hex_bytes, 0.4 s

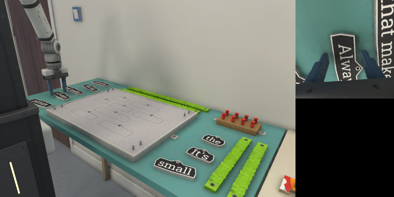R -460 360 1037, 0 100 0, 72 0 69, 57. Base. Camera 1183, 0 36 93, 100 0 0

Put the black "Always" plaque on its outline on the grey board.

8057FE8638008008007A9800800800
